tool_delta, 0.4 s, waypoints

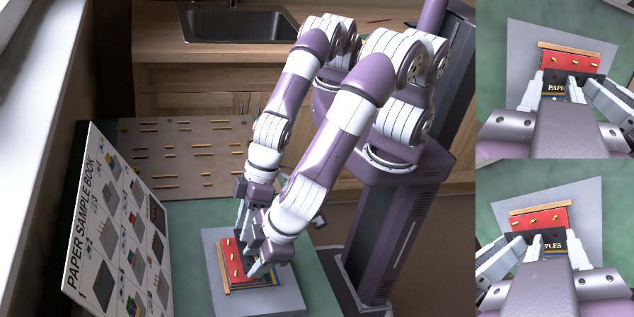R 71 667 665, -15 95 -27, -18 24 95, 38. L 88 668 580, -25 95 19, -18 -24 95, 38. Base. Camera 1555, 5 59 81, 100 -8 0

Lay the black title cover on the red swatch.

R522498509502501500498 L521501511499500500498 B500500500
